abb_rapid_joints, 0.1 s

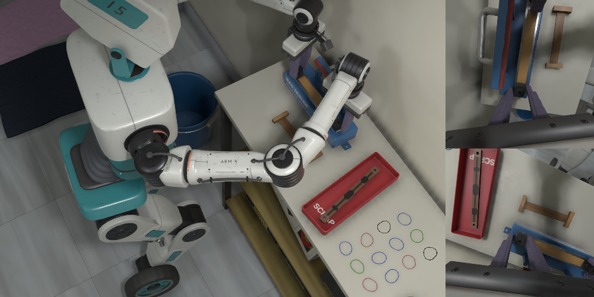R joints 102 31 -90 67 -83 99 -166, 571 -226 86, 1 0 -100, -38 93 0, 35. L joints 103 -3 -92 50 102 -97 168, 544 -20 86, 0 0 -100, -91 -42 0, 34. Torso joints 261. Base. Camera -54 -970 1620, 17 45 -88, 93 -37 -1
T_ROB_R: MoveAbsJ [102.1,31.2,-90.4,66.8,-82.9,99.2,-166.0], vmax, fine, tool0;
T_ROB_R: g_MoveTo 34.9;
T_ROB_L: MoveAbsJ [103.2,-2.8,-91.6,49.8,101.6,-96.9,168.0], vmax, fine, tool0;
T_ROB_L: g_MoveTo 34.2;
Set_torso [261.2];
Set_base [0.0,0.0,0.0];

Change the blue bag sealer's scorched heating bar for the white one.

T_ROB_R: MoveAbsJ [102.1,31.2,-90.4,66.8,-82.9,99.2,-165.7], vmax, fine, tool0;
T_ROB_L: MoveAbsJ [103.1,-2.8,-91.6,49.8,101.5,-97.0,167.6], vmax, fine, tool0;
Set_base [0.1,-0.1,0.0];
